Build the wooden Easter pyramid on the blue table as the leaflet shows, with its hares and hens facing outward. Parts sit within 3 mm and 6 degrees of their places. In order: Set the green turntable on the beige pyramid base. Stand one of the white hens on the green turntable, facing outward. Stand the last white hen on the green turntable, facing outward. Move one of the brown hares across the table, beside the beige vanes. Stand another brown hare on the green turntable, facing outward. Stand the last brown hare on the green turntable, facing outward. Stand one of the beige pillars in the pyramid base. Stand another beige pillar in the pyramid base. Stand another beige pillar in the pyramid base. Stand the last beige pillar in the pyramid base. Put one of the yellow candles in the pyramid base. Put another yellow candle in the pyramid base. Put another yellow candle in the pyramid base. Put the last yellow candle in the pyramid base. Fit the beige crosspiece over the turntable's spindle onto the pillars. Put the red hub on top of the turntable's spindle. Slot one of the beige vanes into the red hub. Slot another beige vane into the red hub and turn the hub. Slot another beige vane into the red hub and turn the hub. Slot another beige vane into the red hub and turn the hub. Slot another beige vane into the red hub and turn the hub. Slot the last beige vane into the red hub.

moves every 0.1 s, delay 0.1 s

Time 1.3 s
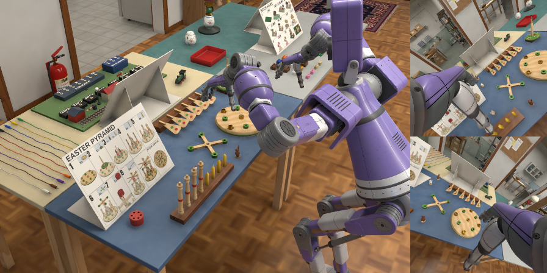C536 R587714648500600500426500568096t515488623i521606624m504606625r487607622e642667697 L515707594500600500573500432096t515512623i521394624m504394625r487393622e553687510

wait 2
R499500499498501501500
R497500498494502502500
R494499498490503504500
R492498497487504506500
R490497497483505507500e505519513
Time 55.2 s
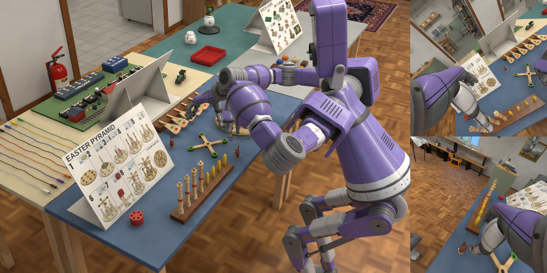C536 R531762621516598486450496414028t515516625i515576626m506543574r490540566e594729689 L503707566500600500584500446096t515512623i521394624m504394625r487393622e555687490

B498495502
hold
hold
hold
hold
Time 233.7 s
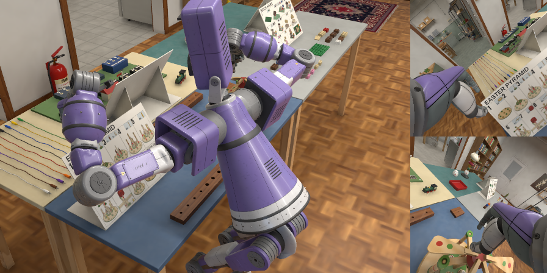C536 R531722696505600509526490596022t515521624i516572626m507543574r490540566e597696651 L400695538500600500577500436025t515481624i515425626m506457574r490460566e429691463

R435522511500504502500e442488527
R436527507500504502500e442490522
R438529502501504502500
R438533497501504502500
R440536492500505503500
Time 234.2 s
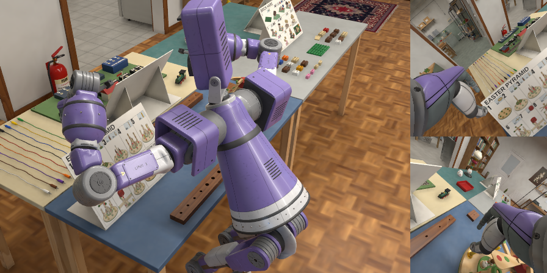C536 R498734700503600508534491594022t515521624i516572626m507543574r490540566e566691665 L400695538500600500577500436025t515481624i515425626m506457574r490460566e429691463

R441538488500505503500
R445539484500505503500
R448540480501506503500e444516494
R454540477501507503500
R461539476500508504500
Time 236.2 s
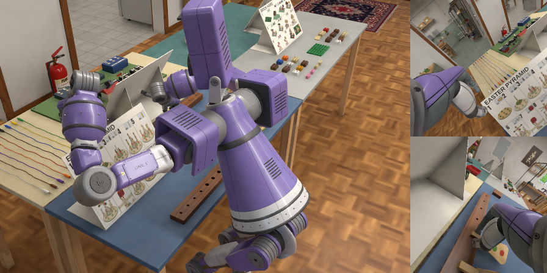C536 R459781687496599509553495585005t515530624i516558626m507543574r490540566e520712660 L400695538500600500577500436025t515481624i515425626m506457574r490460566e429691463

R500500499t500504500i501494499
Ri500497499
Rt500505498i500493497
Rt501511497i502488496m500500497r500500497
Rt501515495i503484494
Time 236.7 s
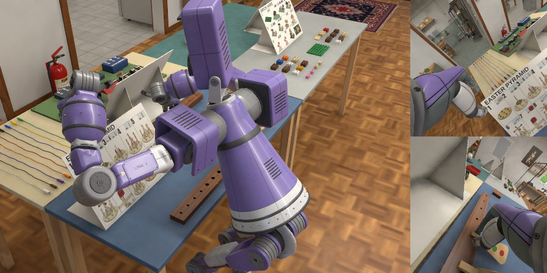C536 R459781687496599509553495585001t515532624i516554626m507543574r490540566e520712660 L400695538500600500577500436025t515481624i515425626m506457574r490460566e429691463

R500495500m500500497r500500497
R501485499i502484494m500500497r500500497
R503477502500495499500m500500497
R508476506500486498500m500500497r500500497
R517473513499478498500
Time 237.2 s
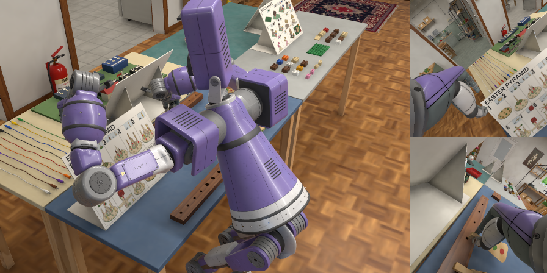C536 R460774687496600509549494587000t515533624i516553626m507543568r490540561e522710661 L400695538500600500577500436025t515481624i515425626m506457574r490460566e429691463

R528465520499474498500m500500497r500501497
R538458524499475497500e563472512
R544456524500477497500m500500497r500501498e567474506
R547456521500479498500e571479499
R551456519500480498500
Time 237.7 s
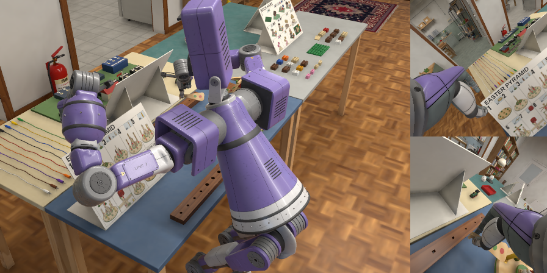C536 R477755698497600507508493599000t514533624i516553626m507543564r490542557e548698667 L400695538500600500577500436025t515481624i515425626m506457574r490460566e429692463

R552458516500481498500t503515495m500501499r500501499
R554460512500482498500
R556461507500482498500
R559462504501482498500
R560465500501481498500
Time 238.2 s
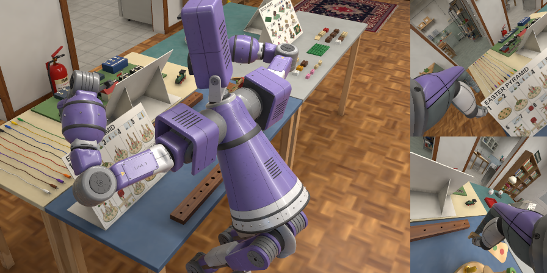C536 R505734704498600507474493596000t515533624i516553626m507544563r490543556e583694660 L400695538500600500577500436025t515481624i515425626m506457574r490460566e429691463

R560469495500481498500e549514465
R562474490501479498500e544519461
R562479484501478498500e538524460
R556488481501476498500
R544500480501476498500
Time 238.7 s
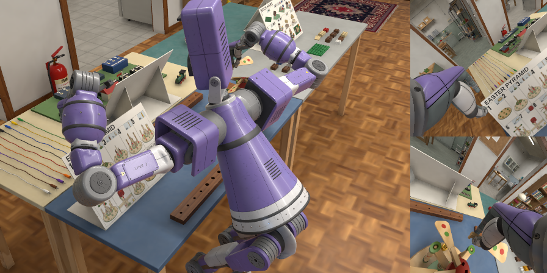C536 R536719699498600509442491581000t515533624i516553626m507544563r490543556e608702640 L400695538500600500577500436025t515481624i515425626m506457574r490460566e429691463

R530510484501479498500
R516515491501485499500
R506514497500491499500
R501508500
hold
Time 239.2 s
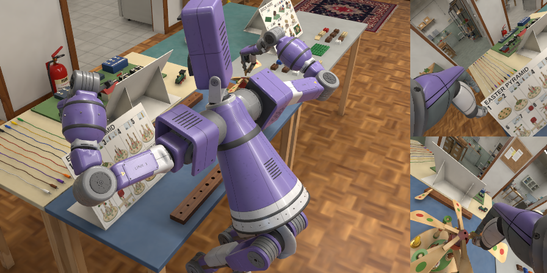C536 R547724694497599510422491561000t515534624i516553626m507544563r490543556e616709628 L400695538500600500577500436025t515481624i515425626m506457574r490460566e429691463

hold
hold
R500501497499498499500
R500502495498497498500
R499503497
R499504501500499499500
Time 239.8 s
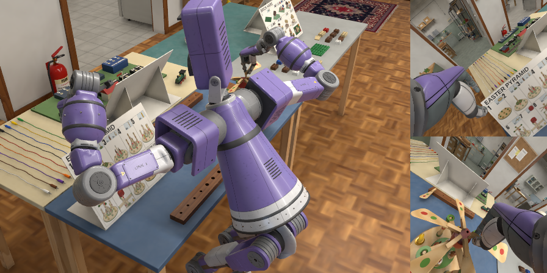C536 R547725692499600508420494559000t515534624i516553626m507544563r490543556e616708628 L400695538500600500577500436025t515481624i515425626m506457574r490460566e429691463

R499503502
hold
R500500500
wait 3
R500501501
R499503502
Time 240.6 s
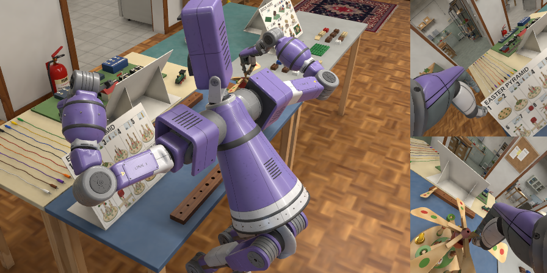C536 R547726693499600509419494559000t515534624i516553626m507544563r490543556e616708628 L400695538500600500577500436025t515481624i515425626m506457574r490460566e429691463

R499504503
R500505502
R500506501500500501500
R500506500
R500506499e501506497
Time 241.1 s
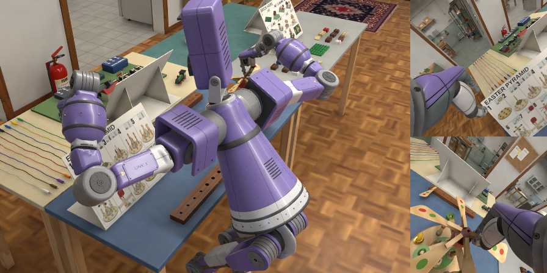C536 R547729694498600508420494559000t515534624i516553626m507544563r490543556e616708628 L400695538500600500577500436025t515481624i515425626m506457574r490460566e429691463

R500505499
hold
hold
hold
R501499500500506500500
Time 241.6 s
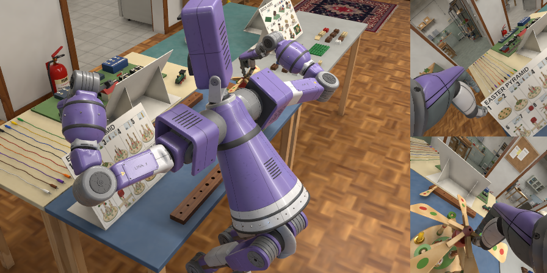C536 R547730694498600508420494559000t515534624i516553626m507544563r490543556e616710627 L400695538500600500577500436025t515481624i515425626m506457574r490460566e429691463

R503499499500513500500
R504499498500519500500
R504500497500522500500
R503500496500524500500e501500498
R503500496500525500500
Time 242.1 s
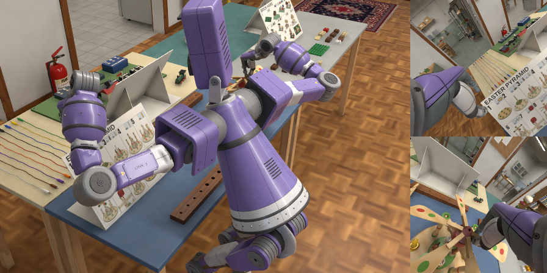C536 R548730693501600509439494579000t515534624i516553626m507544563r490543556e618709626 L400695538500600500577500436025t515481624i515425626m506457574r490460566e429691463

R502500496500526500500
R502500496500526500500
R502500495500525500500
R502500495500524500500e493495512
R501500495500524500500e490497516
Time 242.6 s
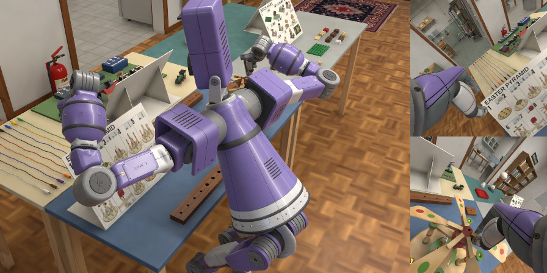C536 R550730690504600508479493598000t515534624i516553626m507544563r490543556e617707627 L400695538500600500577500436025t515481624i515425626m506457574r490460566e429691463

R500500495500524500500e490494517
R500500496500521500500e490492516
R500500497500516500500
R500500498500510500500
hold
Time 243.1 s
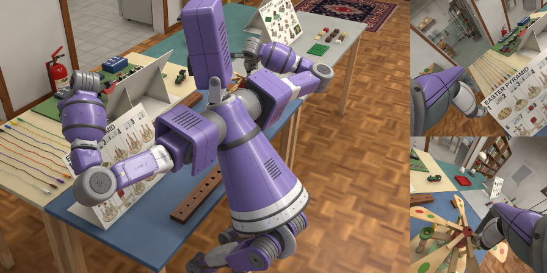C536 R550730688506600506515493599000t515534624i516553626m507544563r490543556e613704634 L400695538500600500577500436025t515481624i515425626m506457574r490460566e429691463

R500500500499500499500
hold
hold
Rt502511497i502488496m500501500
R500501500t501504499i501496499m500501500
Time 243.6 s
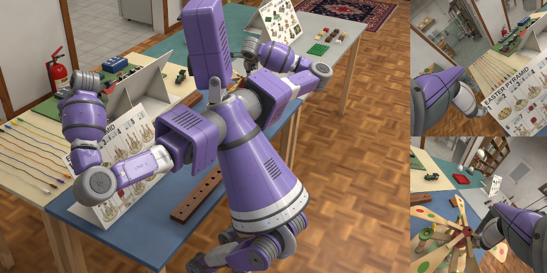C536 R550730688507600505516493598000t515534624i516553626m507544563r490543556e612703636 L400695538500600500577500436025t515481624i515425626m506457574r490460566e429691463

Rt500499500i500501500m500499500
Rt500499500m500499500
Rt500499500i499502500
R499499500t500499499i499505500
R498491500t501496499i499510500m500500502r500499502
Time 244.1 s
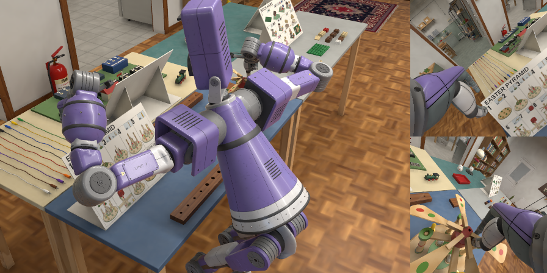C536 R550730688507600505516493598003t515530625i516553626m507544563r490543556e612703636 L400695538500600500577500436025t515481624i515425626m506457574r490460566e429691463

R496482502500501501500t501489500i499519499m500499506r500499505
R488479508500502501500t500487500i499518498m500498505r500499505
R476483514500502501500t500493500i499512499m500500506r500499506
R459489519500503501500t500499500i500504500m500501505r500499505
R444495519500504501500t500503500m500501505r500499504
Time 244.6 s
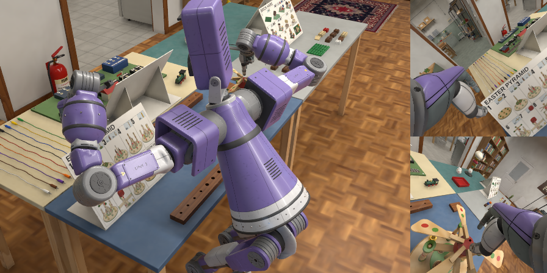C536 R543722692505600505519494598025t515518624i515573625m507543570r490541563e606700642 L400695538500600500577500436025t515481624i515425626m506457574r490460566e429691463

R435502513501504501500i500499500
R433508506501505501500e442483534
R434513498501505502500e442485528
R435515493501505502500e441490523
R437520487501504502500e441494517
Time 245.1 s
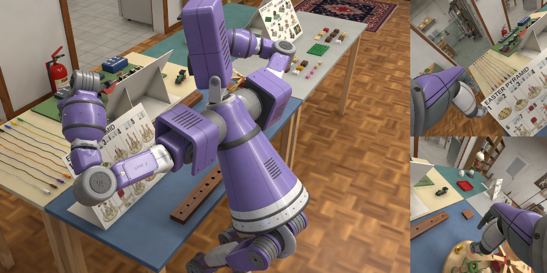C536 R510725696504600505527494596022t515521624i515572625m507543574r490540566e579691661 L400695538500600500577500436025t515481624i515425626m506457574r490460566e429691463

R438523484500504502500
R440525480500505502500e440500509
R442528478500505503500e440493502 Le500500500
R443532476501505503500e439492497
R447533476501506503500e440496493
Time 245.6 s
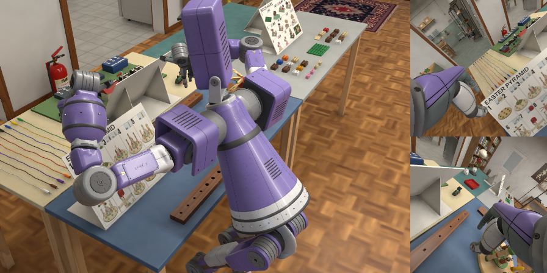C536 R479738687501600505536495593022t515521624i515572625m507543574r490540566e548689667 L400695538500600500577500436025t515481624i515425626m506457574r490460566e429691463

R449537474501507503500e440506489
R454540476501507503500e444514486
R460545478501508503500
R469544483501508503500
R481536490501506503500
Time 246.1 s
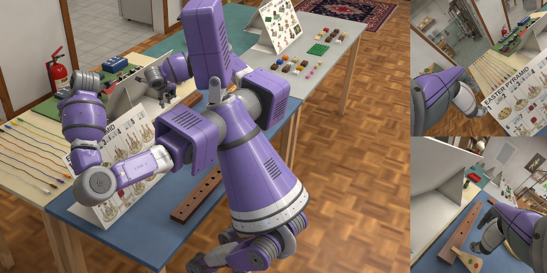C536 R455759675498600507548495588022t515521624i515572625m507543574r490540566e518693661 L400695538500600500577500436025t515481624i515425626m506457574r490460566e429691463

R490527495501505502500
R497513499
R500505500
hold
hold
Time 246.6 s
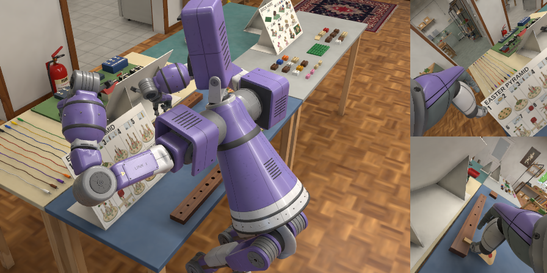C536 R451768673496600509553495585022t515521624i515572625m507543574r490540566e511701657 L400695538500600500577500436025t515481624i515425626m506457574r490460566e429691463

R500510501t500501500i500499500
R499521502t500504500i500496500
R499528502e495512496
R499525502t500504500i500496500
R499518502t500503500i500496500
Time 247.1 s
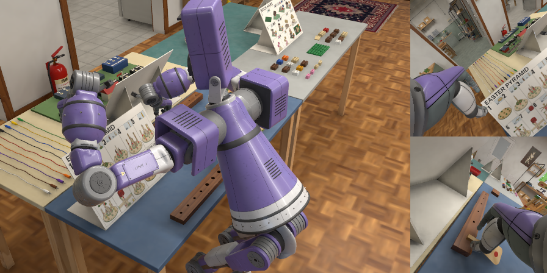C536 R451776674496600509553495585017t515524624i515569625m507543574r490540566e510705656 L400695538500600500577500436025t515481624i515425626m506457574r490460566e429691463

R500512501t500503500i500496500
Rt500503500i500496500
R500502500t500503500i500496500
Rt500503500i500496500
Rt499504500i500496500
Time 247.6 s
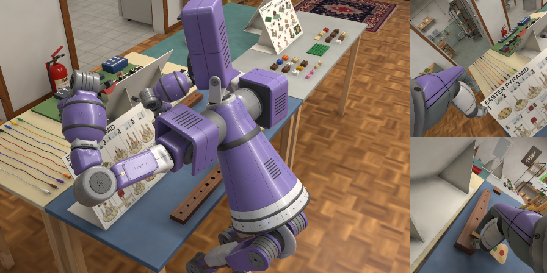C536 R451781674496600509553495585009t515529624i515563625m507543574r490540566e509707655 L400695538500600500577500436025t515481624i515425626m506457574r490460566e429691463

Ri500496500
Rt500504500i501496500
Rt500504500i500496500
Rt500504500i500496500
Rt500502500i500495500
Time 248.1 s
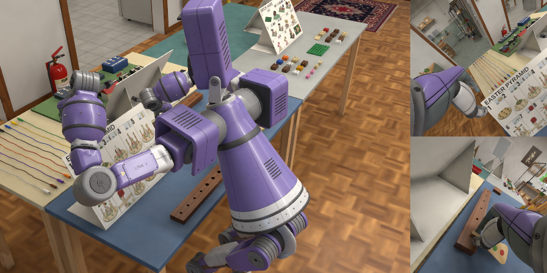C536 R451781674496600509553495585001t515534624i516557626m507543574r490540566e509707655 L400695538500600500577500436025t515481624i515425626m506457574r490460566e429691463

Rt501503499i501496499
Rt501509497i501492496m500500497r500500498
Rt501515495i502488494r500500497
Ri502488495m500500497r500500497
Rm500500497r500500497
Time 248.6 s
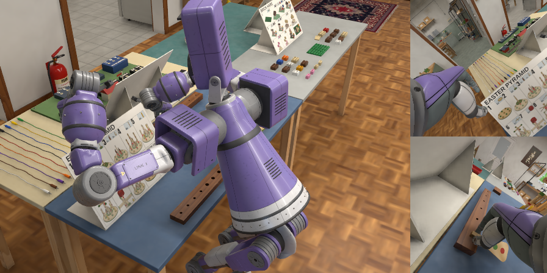C536 R451781674496600509553495585000t515535624i516555625m507544572r490540563e509707655 L400695538500600500577500436025t515481624i515425626m506457574r490460566e429691463

Rm500500497r500500497
R501494500t502513496m500500497r500500497
R501484499
R503472501500494500500m500500497r500501497
R506463506499486499500
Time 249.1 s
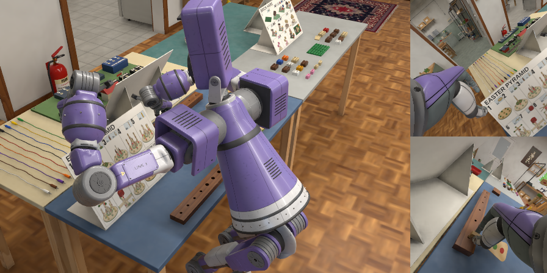C536 R451777674496600509553495585000t515536624i516556625m507544568r490540559e510706656 L400695538500600500577500436025t515481624i515425626m506457574r490460566e429691463

R511454513499480498500i502487495m500500497r500501498e531466516
R516448519499477498500
R522446523499477498500m500501498r500501499
R527447525499478497500
R533448526500479497500e558475508
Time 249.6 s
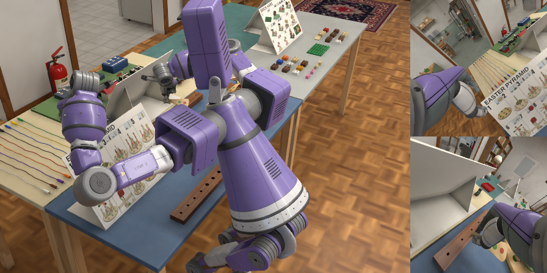C536 R459752682496600506518495598000t515536624i516556625m507545564r490542556e527691664 L400695538500600500577500436025t515481624i515425626m506457574r490460566e429691463

R538452524500480498500e562481504
R544456521500480498500e566488500
R549460518500480498500e568495495
R555465515500480497500
R558471511500481497500
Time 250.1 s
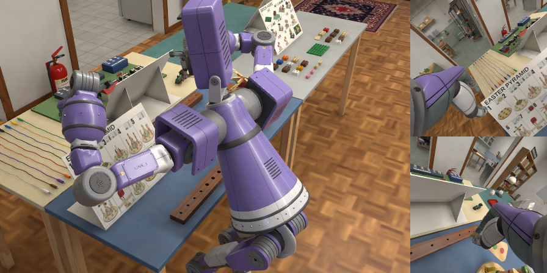C536 R481728693498600505482494598000t515536624i516556625m507545563r490542556e559683665 L400695538500600500577500436025t515481624i515425626m506457574r490460566e429691463

R562475508501481498500
R563481504501482498500
R566485501501483498500
R566489499500483498500
R568495497500482498500
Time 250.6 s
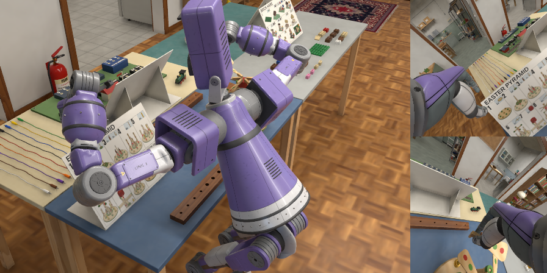C536 R513718696499600507452494587000t515536624i516556625m507545563r490542556e592693654 L400695538500600500577500436025t515481624i515425626m506457574r490460566e429691463

R567500496501482497500
R562506496501482498500
R555512497501481498500
R537517498501484498500
R520520499501489498500
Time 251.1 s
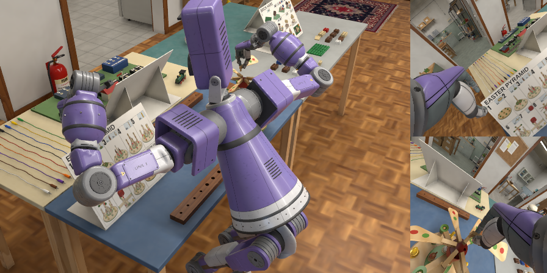C536 R544720694499600509426494567000t515536624i516556625m507545563r490542556e612708635 L400695538500600500577500436025t515481624i515425626m506457574r490460566e429691463

R506516500500494499500
R501508501
R500502501
hold
hold
R500500498499499499500
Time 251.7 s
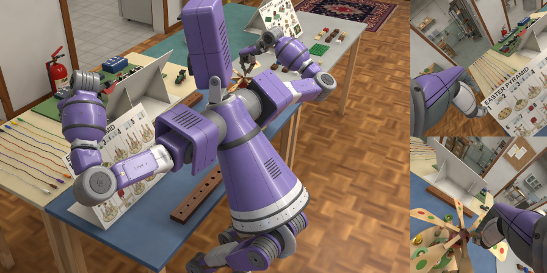C536 R547725694500600509421494561000t515536624i516556625m507545563r490542556e615711630 L400695538500600500577500436025t515481624i515425626m506457574r490460566e429691463

R501501495498497498500
R501502496497497498500
R500503499
R499503501
hold
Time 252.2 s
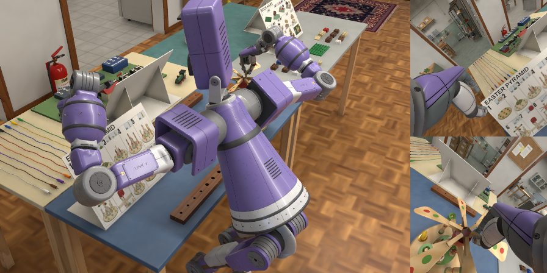C536 R548726693502600506419498559000t515536624i516556625m507545563r490542556e614710630 L400695538500600500577500436025t515481624i515425626m506457574r490460566e429691463

hold
hold
R500501501
R499503503
R498504504
R499504503
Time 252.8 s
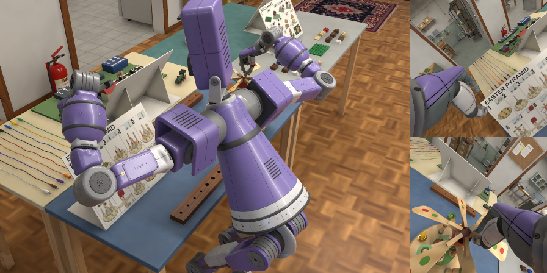C536 R547727693502600506419498559000t515536624i516556625m507545563r490542556e614710631 L400695538500600500577500436025t515481624i515425626m506457574r490460566e429691463

R500505501
R501506500
R501506499t503514495i502488496m500500499r500501500
R501505499501500501500
R500503499
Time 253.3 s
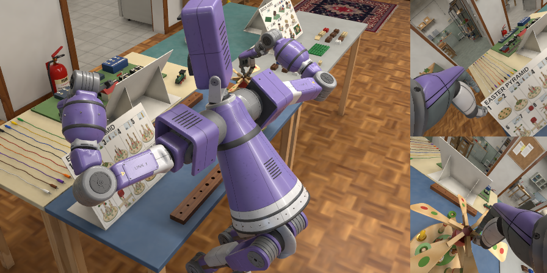C536 R547730694502600506419498559000t515536624i516556625m507545563r490543556e615710630 L400695538500600500577500436025t515481624i515425626m506457574r490460566e429691463

hold
R500501500
hold
Rt501509497i501491497
Rt500503499i500497499
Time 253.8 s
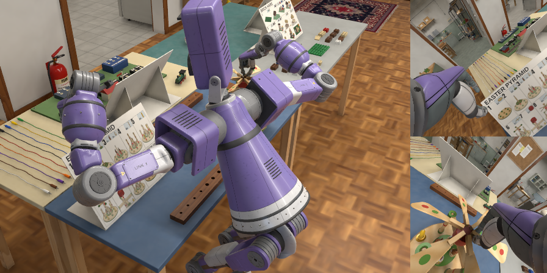C536 R547730694501600507419497559000t516536624i516556625m507545563r490543556e615711629 L400695538500600500577500436025t515481624i515425626m506457574r490460566e429691463

R500501500t500499500i500501500
Rt500499500i500501500
Rt500498500i500502500
Ri500502500
R500498500t500494500i499507500m500500502r500499502
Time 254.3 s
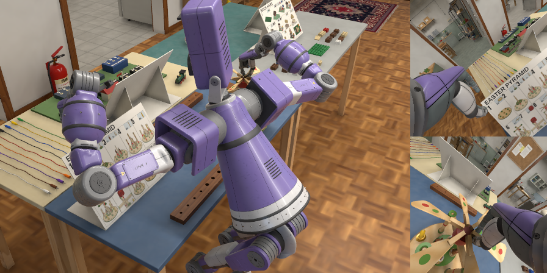C536 R547731694501600507419497559003t515534624i516558626m507545563r490543556e615711629 L400695538500600500577500436025t515481624i515425626m506457574r490460566e429691463

R500490499t500489500i499512500m500499505r500499505
R500479499t500484500i499516500m500497506r500499505
R500466499t500482500i500517500m499499506r500499505
R499457500t500482500i500517500m499500506r500499505
R499452500t500487500i500513500r500499504
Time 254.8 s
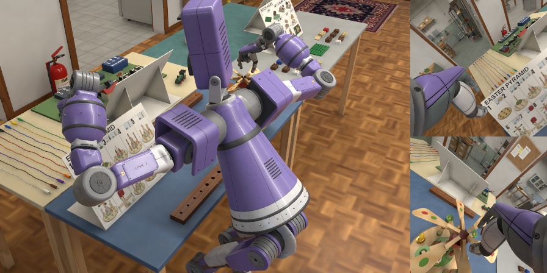C536 R547720693501600507419497559032t515514624i515579626m506543570r490541563e614709631 L400695538500600500577500436025t515481624i515425626m506457574r490460566e429691463

R500456501m500501503
R500465501
R500477500m500500501
R500489500
hold
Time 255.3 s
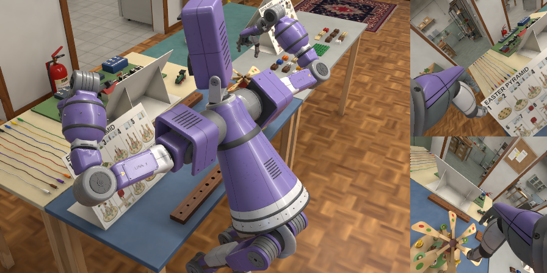C536 R547703694501600507419497559047t515504624i515589626m506544574r490541566e609702639 L400695538500600500577500436025t515481624i515425626m506457574r490460566e429691463

hold
hold
hold
hold
hold
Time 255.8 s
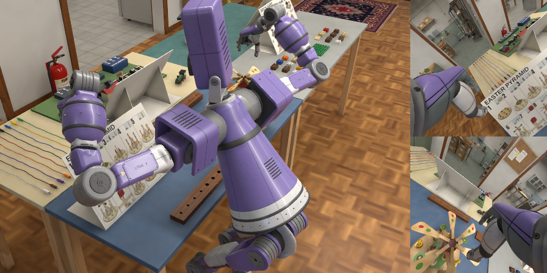C536 R547702694501600507419497559047t515504624i515589626m506544574r490541566e609702640 L400695538500600500577500436025t515481624i515425626m506457574r490460566e429691463

hold
hold
hold
hold
hold
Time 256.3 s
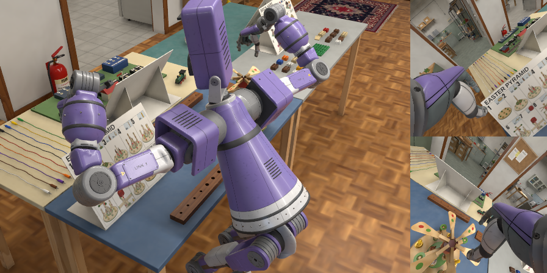C536 R547702694501600507419497559047t515504624i515589626m506544574r490541566e609702640 L400695538500600500577500436025t515481624i515425626m506457574r490460566e429691463

done
